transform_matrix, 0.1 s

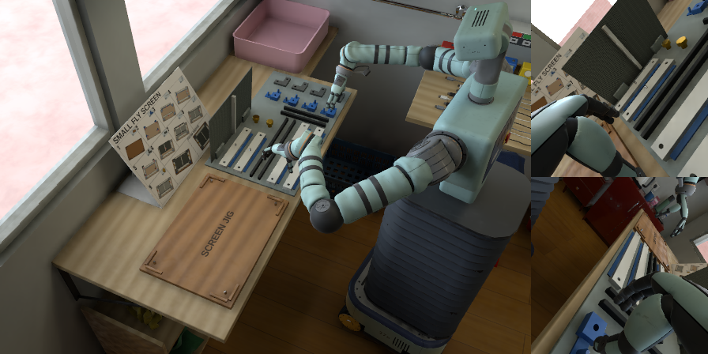R 548 -186 72, 10 1 -99, -6 100 1, 46, tips 13 10 104, 18 69 106, 3 69 105. L 516 253 128, 10 -1 -99, -99 0 -10, 81, tips 13 10 103, 18 -89 104, 3 -90 105. Base. Camera -125 1233 1384, 38 -54 -75, -82 -58 0
right matrix: -0.993 -0.060 0.100 0.548 -0.059 0.998 0.013 -0.186 -0.100 0.007 -0.995 0.072; gripper: 0.046; thumb: 0.013 0.010 0.104; index: 0.018 0.069 0.106; middle: 0.003 0.069 0.105
left matrix: 0.000 -0.995 0.103 0.516 -1.000 -0.001 -0.007 0.253 0.007 -0.103 -0.995 0.128; gripper: 0.081; thumb: 0.013 0.010 0.103; index: 0.018 -0.089 0.104; middle: 0.003 -0.090 0.105
base: 0.000 0.000 0.000

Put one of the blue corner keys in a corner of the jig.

right matrix: -0.991 -0.084 0.103 0.549 -0.084 0.996 0.008 -0.185 -0.104 -0.001 -0.995 0.063; thumb: 0.013 0.010 0.105; middle: 0.004 0.069 0.105
left matrix: 0.000 -0.995 0.103 0.516 -1.000 -0.001 -0.007 0.252 0.007 -0.103 -0.995 0.128
